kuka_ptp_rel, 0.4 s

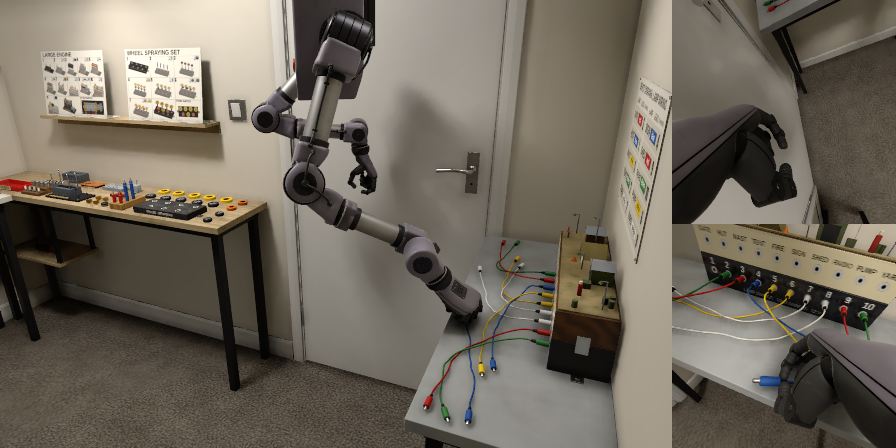R joints -25 17 90 24 -27 29, 315 -354 -2, 10 39 -92, 90 -43 -9, 0, tips 16 36 107, 21 52 108, 5 43 71, -11 40 63, -27 37 56. L joints -52 2 136 0 -76 0, 90 280 138, -48 3 -87, -87 1 48, 10, tips 15 -29 108, 22 -64 110, 5 -44 74, -11 -40 66, -27 -38 59. Torso joints 792. Base. Camera -5 -1395 646, 1 94 -35, 100 -2 -3

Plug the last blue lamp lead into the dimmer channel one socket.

R: PTP_REL {A1 1.10, A2 -12.71, A3 5.07, A4 -29.25, A5 -6.84, A6 25.05}
R: GRIP(0.4)
R: SET_middle({middle_x 0.0, middle_y 0.1, middle_z -4.0})
R: SET_ring({ring_x -0.1, ring_y 1.0, ring_z -4.0})
R: SET_little({little_x -0.1, little_y 1.0, little_z -2.8})
L: PTP_REL {A1 0.10, A2 -0.25, A3 -0.08, A4 -0.09, A5 -0.01, A6 -0.19}
L: GRIP(10.6)
